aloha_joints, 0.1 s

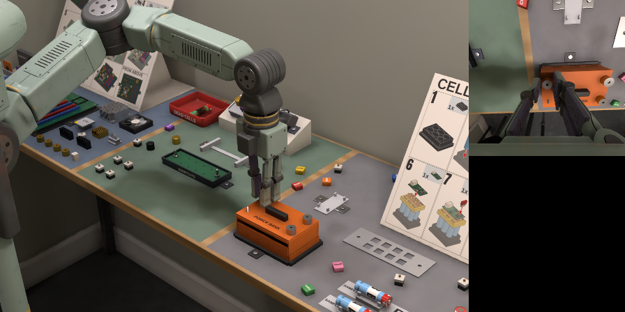R joints 7 109 91 101 71 85 -85, 486 -430 75, 0 0 -100, -38 -93 0, 23. Torso joints 563. Base. Camera -648 -953 856, 78 40 -49, 43 -90 -5
[0.123, 1.906, 1.594, 1.761, 1.243, 1.490, -1.481, 0.19, 0.563, 0.000, 0.000, 0.000]

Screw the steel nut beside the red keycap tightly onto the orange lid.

[0.122, 1.918, 1.603, 1.762, 1.232, 1.478, -1.983, 0.19, 0.563, 0.000, 0.000, 0.000]
